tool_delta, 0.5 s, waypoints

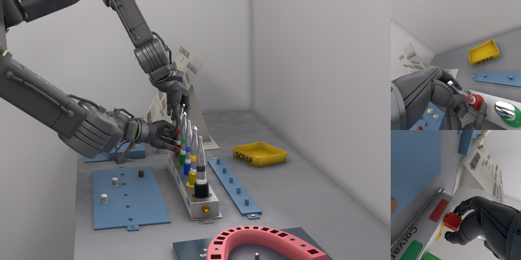R -52 456 1607, 91 41 -8, 9 0 100, 38, tips 13 15 104, 19 67 105, 6 66 105, -9 35 48, -18 34 44. L -53 379 1610, -1 100 1, -51 0 -86, 7, tips 17 -29 104, 19 -49 105, 3 -48 105, -11 -43 102, -23 -45 92. Base. Camera 514, -1 25 97, 100 3 0

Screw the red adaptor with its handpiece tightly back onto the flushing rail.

R501502500475500488502t500498500i500499500m500500500r500500505l500499503 L499500500500501633493t498480492i498511496m501506498r500499499l500500500 B500500500
